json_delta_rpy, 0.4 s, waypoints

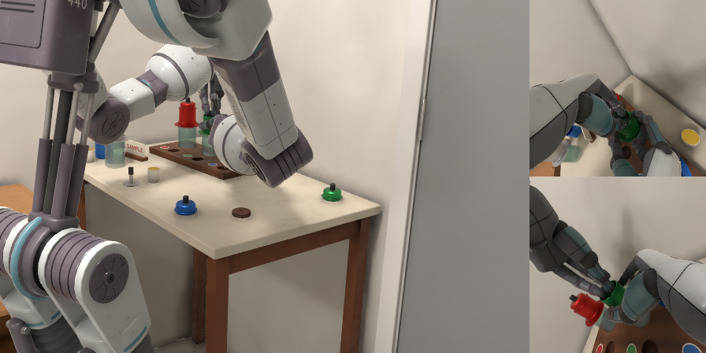R 827 320 113, 33 91 -25, 94 -35 -1, 30, tips 22 23 153, 22 90 155, 9 56 79. L 826 325 158, -1 1 -100, -53 -85 0, 2, tips 22 -47 153, 34 -70 155, 9 -69 155. Base. Camera -804 -813 581, 82 48 -30, 51 -86 4

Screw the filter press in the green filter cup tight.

{"right": {"position": {"x": -0.5, "y": 1.5, "z": -2.2}, "rotation": {"roll": -0.2, "pitch": 0.0, "yaw": 0.0}, "grip": 0.13, "thumb": {"thumb_x": -1.5, "thumb_y": 13.3, "thumb_z": -2.1}, "index": {"index_x": 1.5, "index_y": -14.0, "index_z": -2.6}, "middle": {"middle_x": 0.0, "middle_y": 0.1, "middle_z": 0.0}}, "left": {"position": {"x": -0.8, "y": 3.6, "z": -2.2}, "rotation": {"roll": -0.6, "pitch": -0.2, "yaw": -54.8}, "grip": 0.00, "thumb": {"thumb_x": 0.4, "thumb_y": -14.0, "thumb_z": -4.0}, "index": {"index_x": -1.9, "index_y": 6.6, "index_z": -2.2}, "middle": {"middle_x": -1.1, "middle_y": 7.5, "middle_z": -3.1}}, "base": {"forward": -0.1, "left": -0.1, "turn_left": 0.0}}
